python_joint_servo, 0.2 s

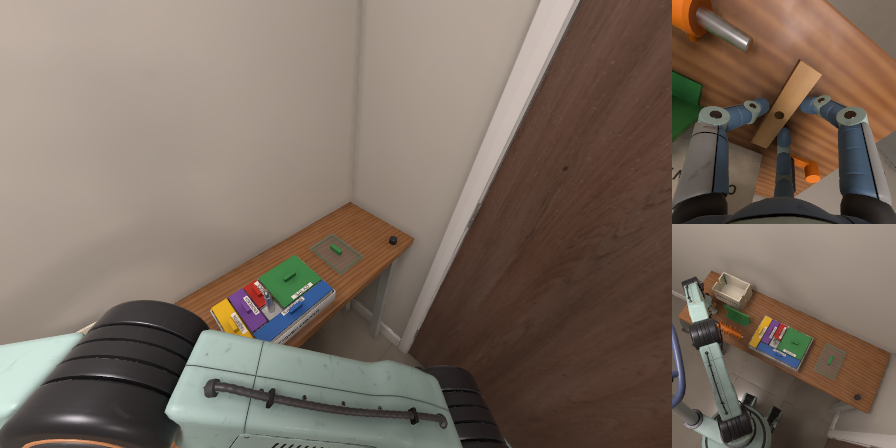R joints -48 49 64 -9 63 -37, 410 462 16, 0 -4 -100, 3 100 -4, 40, tips 0 -28 146, 25 14 146, -24 14 147. Torso joints 238. Base. Head -45 40. Camera 34 150 635, 54 -54 -65, -71 -70 0
arm.servo_j([-0.830, 0.848, 1.125, -0.164, 1.095, -0.641])
arm.gripper.move(0.040)
arm.move_thumb(0.000, -0.028, 0.146)
arm.move_index(0.025, 0.014, 0.146)
arm.move_middle(-0.024, 0.014, 0.147)
torso.move(0.238)
base.move(0.000, 0.000, 0.000)
head.move(-0.793, 0.704)

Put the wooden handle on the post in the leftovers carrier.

arm.servo_j([-0.831, 0.850, 1.123, -0.164, 1.096, -0.641])
arm.gripper.move(0.031)
arm.move_thumb(0.000, -0.023, 0.146)
arm.move_index(0.021, 0.012, 0.146)
arm.move_middle(-0.019, 0.011, 0.147)
